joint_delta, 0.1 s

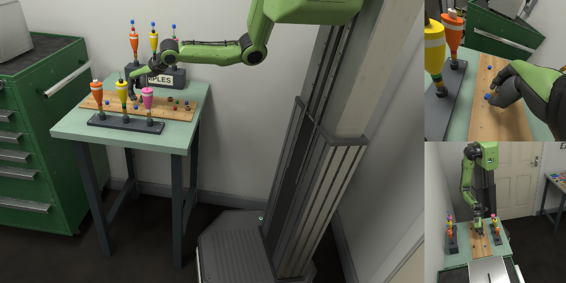R joints -4 18 97 -55 46, 482 -291 42, 15 15 -98, 82 -57 4, 17, tips 15 30 125, 24 63 126, 6 63 126, -10 40 66. Torso joints 852. Base. Camera 360 676 548, -14 -80 -59, -99 13 7

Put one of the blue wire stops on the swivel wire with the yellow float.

R511485450545475498t500503500i500497500m500497500r500500500 B500500500
